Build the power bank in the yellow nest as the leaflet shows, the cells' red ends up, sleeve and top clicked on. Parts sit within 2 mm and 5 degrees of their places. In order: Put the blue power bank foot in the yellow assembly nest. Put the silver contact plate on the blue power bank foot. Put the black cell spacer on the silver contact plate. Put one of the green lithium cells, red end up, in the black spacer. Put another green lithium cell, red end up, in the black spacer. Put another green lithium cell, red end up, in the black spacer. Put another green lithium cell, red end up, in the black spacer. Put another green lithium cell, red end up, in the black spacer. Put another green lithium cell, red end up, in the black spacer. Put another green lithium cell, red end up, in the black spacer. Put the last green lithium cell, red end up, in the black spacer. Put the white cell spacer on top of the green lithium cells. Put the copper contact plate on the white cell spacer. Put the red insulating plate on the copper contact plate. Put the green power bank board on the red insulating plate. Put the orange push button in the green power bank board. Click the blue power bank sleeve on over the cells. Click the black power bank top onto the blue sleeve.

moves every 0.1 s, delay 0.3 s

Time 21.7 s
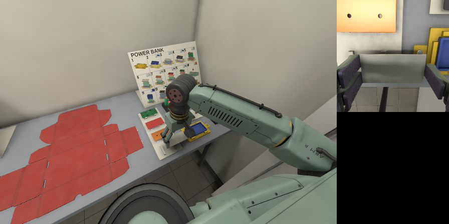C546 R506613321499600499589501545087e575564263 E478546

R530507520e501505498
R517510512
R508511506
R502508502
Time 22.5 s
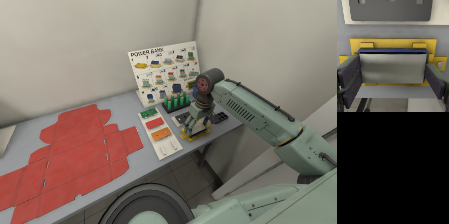C546 R529617336500600500589501545087e576570260 E478546

R499502500
hold
hold
hold
R500500500500500499510
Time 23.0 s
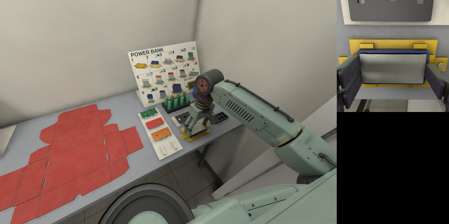C546 R528617336500600500589500545087e576570260 E478546

R500500500500500499506
hold
hold
hold
hold
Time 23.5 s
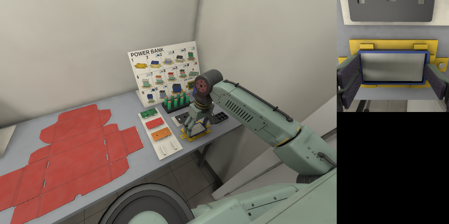C546 R528617336500600500589500545092e576570261 E478546

hold
hold
R501500499
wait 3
R505492503500500500505
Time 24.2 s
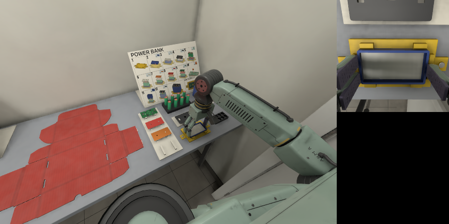C546 R529617335501600500589500545093e576570261 E478546

R511486507
R522488513
R532494519e499497503
R537498522e499498504
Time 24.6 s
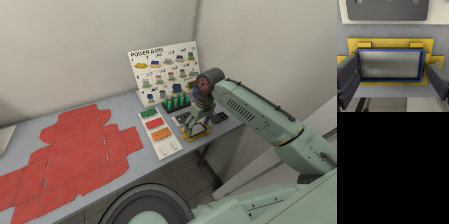C546 R530615336501600500589500545095e576569260 E478546

R540500523500500500500e499501506
R540501523e499502507
R538501522e498500510
R534503520
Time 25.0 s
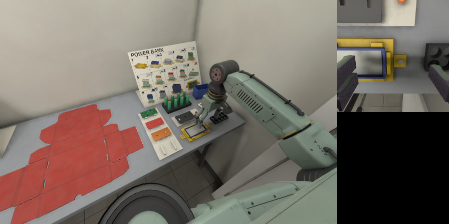C546 R544613345500600499589500545098e576568262 E478546

R527506516
R519508511
R511509506
R504507503
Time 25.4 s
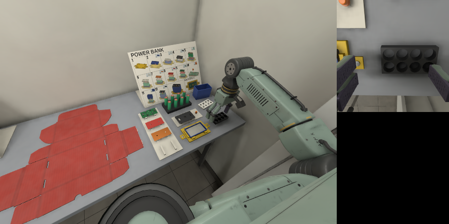C546 R558613352499600499589501545098e575569266 E478546

R501503501
hold
hold
R499505500501499500500
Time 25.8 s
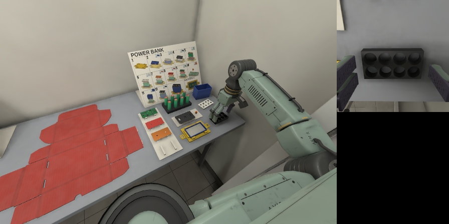C546 R564617356500600499589500545098e575571268 E478546

R499510501
R500509501
R500506500
hold
R500501500
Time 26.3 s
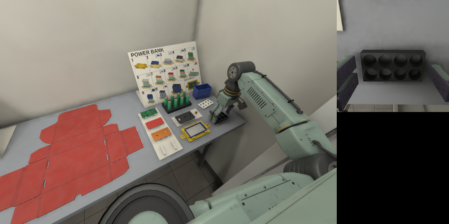C546 R563619356500600500589500546098e575573267 E478546

hold
R500500500500500500487
hold
hold
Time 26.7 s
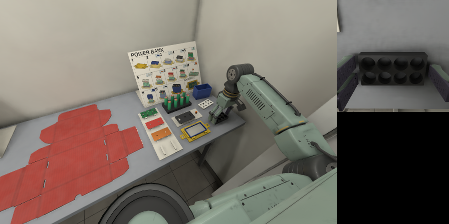C546 R563620356500600500589500546098e575574267 E478546

hold
R500500500500500500494
hold
hold
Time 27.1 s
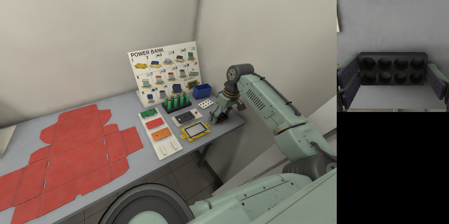C546 R563620356500600500589500546089e575574267 E478546

hold
R500492500e499492501
R499484500
R494479496
R486480491501500500500
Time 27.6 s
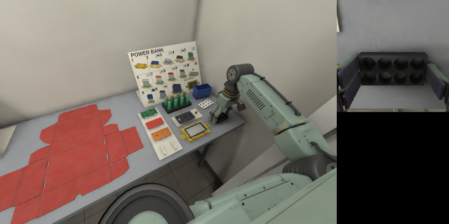C546 R563620356500600500589500546088e575574267 E478546

R475486485501500500500
R465492479502500500500e503496484
R461497476502500500500e503497483
R459497475503500501500e502497485
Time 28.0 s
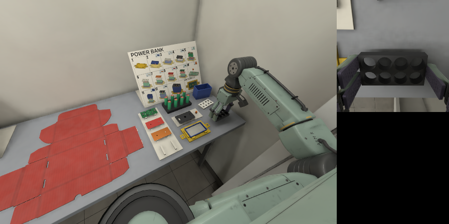C546 R561613354500600501589499546088e575569266 E478546

R460498476
R462499477502501501500
R468503481502501501500
R475507486e501502496
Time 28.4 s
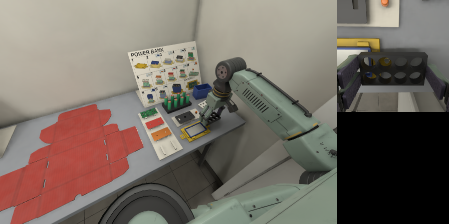C546 R545610345501600505589497546088e576568259 E478546

R484510491
R493510495500500500500
R498507499
hold
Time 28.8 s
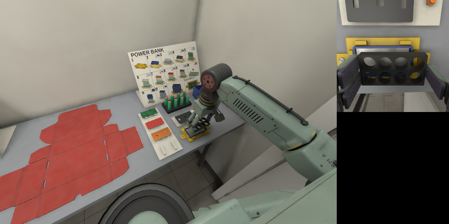C546 R532611337501600508589496545088e577569256 E478546

hold
hold
R501501501
R501502502500499501500
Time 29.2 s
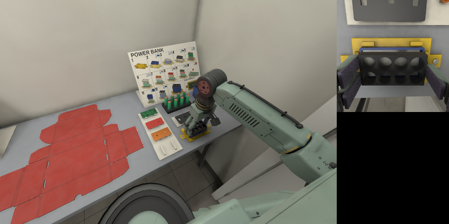C546 R529614335501600508589496545088e577570256 E478546

R500503502
R500503500
R499503498
R499502497
R499501498498500500500
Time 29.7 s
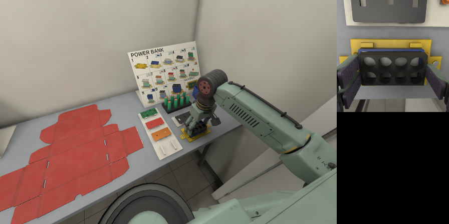C546 R529615336500600508589497546088e577571256 E478546

R500502500495500500500
R500503501494500500500
R501504502495500500500
hold
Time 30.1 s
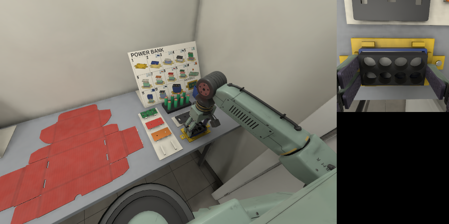C546 R528616335500600507589497545088e577571256 E478546

hold
hold
R500500500500501500510
R500500500500501500507
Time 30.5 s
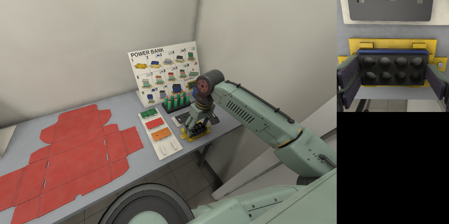C546 R529617336500600500589500546088e577571260 E478546

hold
hold
hold
hold
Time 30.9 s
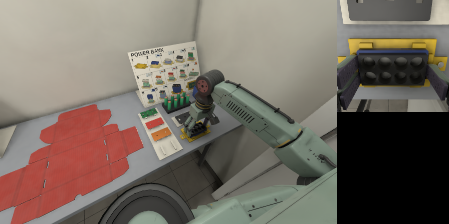C546 R529617336500600500589500545095e577571260 E478546

R499489500500499500460
R498478502500499500460e497486504
R490476511500500500460e494482516
R481480522500500500460e491485530
R474483530500500500460e486485541
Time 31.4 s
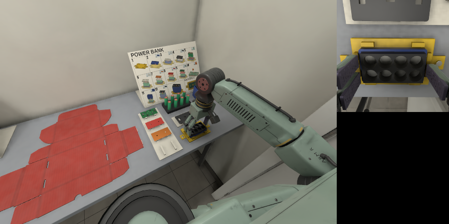C546 R528614336499600501589500545089e576570260 E478546

R470483534500500500460e483484543
R469484534500500500466e480485543
R469484535e477487543
R468484536e474487542
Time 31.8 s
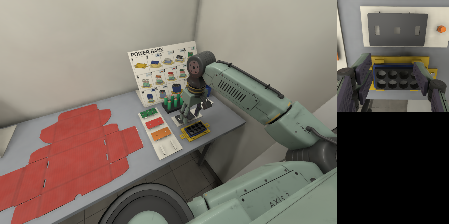C546 R520605346500600500589500545055e573563272 E478546

R470486534e474489537
R473493531e476494532
R477502526e479499527
R485508518
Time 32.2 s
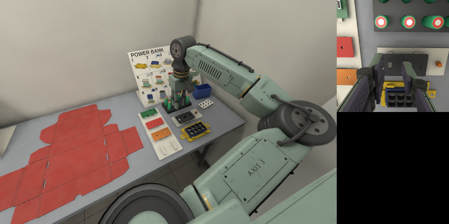C546 R506598361500600499589501545025e563557290 E478546

R491510510
R497507504
hold
R500500500
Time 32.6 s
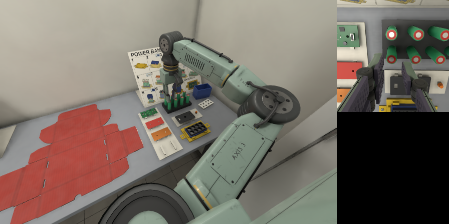C546 R498598371500600500589501545025e554555302 E478546

hold
R500501500
R500506499
R500511498
R500511499
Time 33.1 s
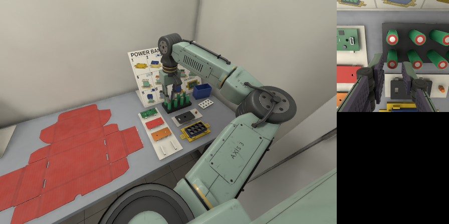C546 R497600372500600500589500545025e554556303 E478546

R500508500500500499500
hold
R500501500
hold
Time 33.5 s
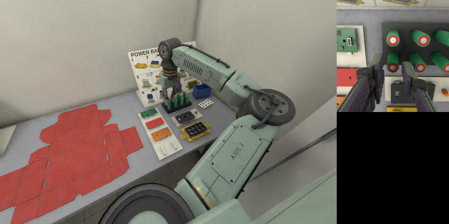C546 R497604372500600500589500545025e555558303 E478546

R501500500500500500487
hold
hold
hold
R500500500500500500493
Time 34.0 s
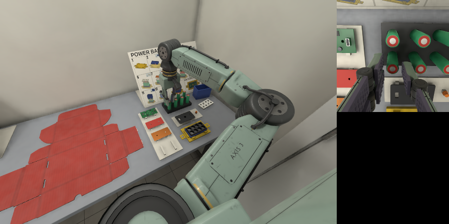C546 R497605372500600500589500545025e554559303 E478546

hold
hold
hold
R500492500
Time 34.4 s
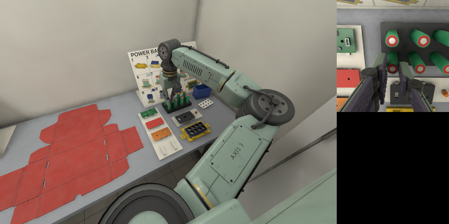C546 R497605372500600500589500545016e555559303 E478546

R500484498
R505480491e503487491
R512482482
R519487470
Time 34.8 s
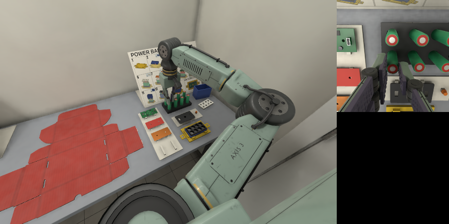C546 R497603371500600500589500545016e554558303 E478546

R524493463
R526495459e524500461
R526495459e522499459
R525496460e519502460
